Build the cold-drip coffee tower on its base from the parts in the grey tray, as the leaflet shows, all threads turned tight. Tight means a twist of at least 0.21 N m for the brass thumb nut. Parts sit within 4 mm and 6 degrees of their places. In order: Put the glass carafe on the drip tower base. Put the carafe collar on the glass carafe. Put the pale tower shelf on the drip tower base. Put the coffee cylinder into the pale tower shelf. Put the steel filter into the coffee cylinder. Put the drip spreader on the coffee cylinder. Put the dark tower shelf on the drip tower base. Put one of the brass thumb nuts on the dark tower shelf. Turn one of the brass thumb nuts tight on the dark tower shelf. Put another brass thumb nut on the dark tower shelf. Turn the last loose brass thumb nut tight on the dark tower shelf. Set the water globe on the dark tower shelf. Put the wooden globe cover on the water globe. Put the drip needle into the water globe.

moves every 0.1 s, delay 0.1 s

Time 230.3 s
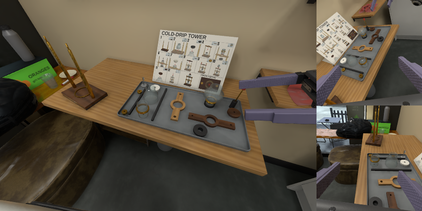C546 R555553309413538533539509592128e620582235 L418531299582549530522521405128e372516206 E510545

hold
R500497500 L500497500
R500492500e500492500 L500492500e500492500
R500488500e500487499 L500488500e500486500
R500488500e499487499 L500489500e500486500
L500494500
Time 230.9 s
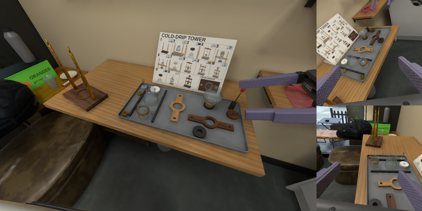C546 R555553309413538533539509592128e620582235 L418531299582549530522521405128e372516206 E510545

hold
hold
hold
L500500500
E498499
E481491
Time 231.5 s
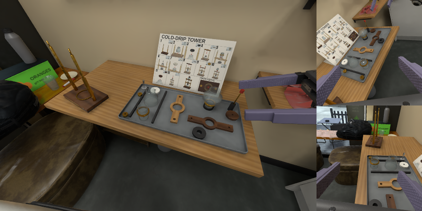C546 R555553309413538533539509592128e620582235 L418531298582549530522521405128e372516206 E510545

E451478
E419463
E397453
E395451
E413460
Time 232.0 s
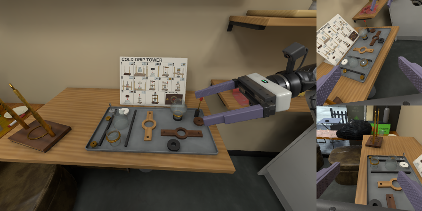C537 R525556321407538501505509599128e611585274 L400534265567549556553521418128e388519162 E490536

E446475
hold
hold
hold
hold
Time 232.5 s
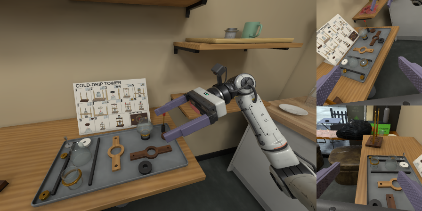C530 R501559323410538479481509598128e596588299 L394537239551549571572521434128e408521136 E476530

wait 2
L499514504497498496500
L497529508493496492500
L497544511489495488500
L499555512486493485500
L503562511484492484500
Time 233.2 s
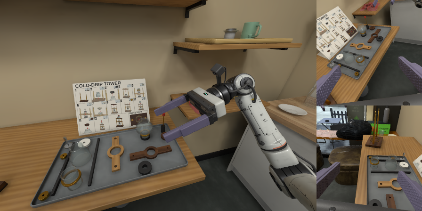C530 R501559323410538479481509598128e596588299 L393548242553550569577507436128e405521138 E476530

L505564508483492484500
L508564505483492485500
L511564501482492486500
L514564497482491486500
L516563494482491487500
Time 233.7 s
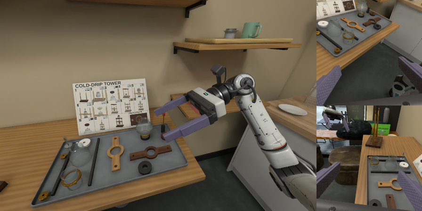C530 R501559323410538479481509598128e596588299 L397583245559553560580464452128e396521146 E476530

L517562491481491488500
L517561488481491489500
L518561484481491489500
L518560481481491490500
L518559479480490492500
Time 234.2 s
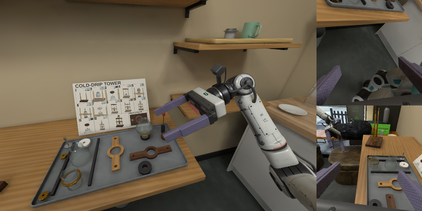C530 R501559323410538479481509598128e596588299 L406617240563558552573434484128e385526155 E476530

L518559477480490493500
L517558474481490494500
L517558473482489495500
L516558472482488496500
L515558471482488497500
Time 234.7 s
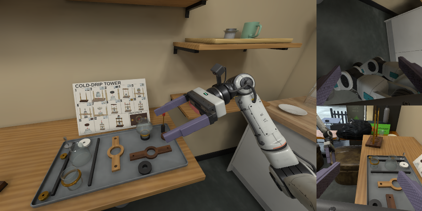C530 R501559323410538479481509598128e596588299 L416650227563565542562425523128e378539164 E476530

L514557471483488499500
L514557471484487500500
L513557470484485501500
L513557470484484502500
L512557469485483503500
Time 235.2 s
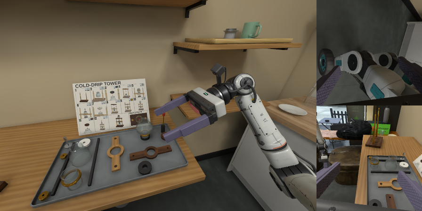C530 R501559323410538479481509598128e596588299 L424681211556575535548436559128e377558171 E476530

R498500500500501499500 L511556468485481504500
R488500502502504496500 L511554464483479504500
R475501504503507492500 L511552461482478505500
R462501506504511488500 L511548457482477506500
R454502508504513486478 L512542451482477506500
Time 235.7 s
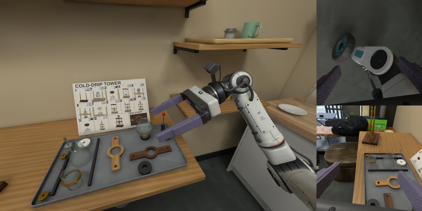C530 R498559324411542483485508599128e595585302 L430709195542586530526457587128e387580167 E476530

R451504508504513486500e458476534 L513536447481477505500
R450507507503513486500e449478531 L515530445480476505500
R450511507502512487500e446478525 L519523442479476504500
R452515508502511488500e447482517 L523517438479477503500
R453519508501508491500 L528512441480478502500
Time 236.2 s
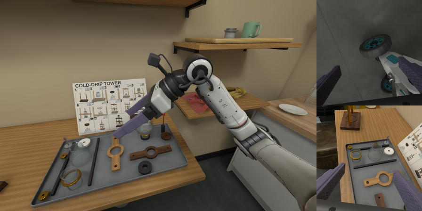C530 R472561328424565505509503600106e572571319 L439729167525596511485493599128e409591151 E476530

R453521508500506494500 L533507442480478501500e542506482
R453523509 L538501444480478500500e538504485
R453524509 L543496447481478498500e532503490
R453525510 L547492453482478497500
R454525510 L551488458482479495500
